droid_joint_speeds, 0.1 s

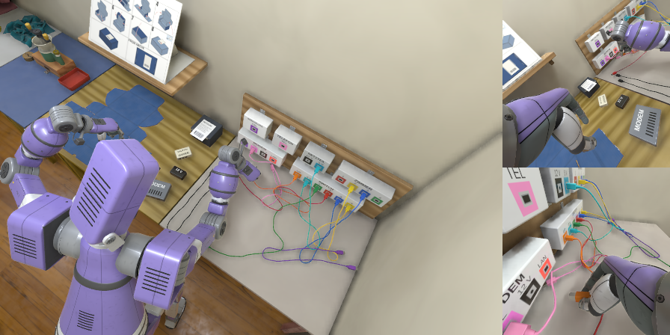R joints 70 9 -5 85 -25 -112 113, 613 -328 85, 49 -2 -87, -40 -89 -21, 1, tips 14 36 124, 17 58 126, 7 45 63, -10 43 56. L joints 84 59 -22 122 82 -94 15, 459 220 264, 0 -1 -100, -82 57 -1, 15, tips 15 -25 124, 15 -68 125, 6 -43 75, -10 -40 67. Torso joints 386. Base. Camera -63 -382 1251, 51 5 -86, 27 -96 10

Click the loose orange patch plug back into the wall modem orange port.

[0.11, -0.01, 0.55, 0.00, 0.43, -0.03, -0.10, 1.00, 0.012, -0.003, -0.002, 0.000, 0.000, 0.000, 0.000, 0.000, -0.009, 0.000, 0.000, 0.000, 0.00, 0.00, 0.00, 0.00, 0.00, 0.00, 0.00, 0.84, 0.000, 0.000, 0.000, 0.000, 0.000, 0.000, 0.000, 0.000, 0.000, 0.000, 0.000, 0.000, 0.000, 0.000, 0.000, 0.00]
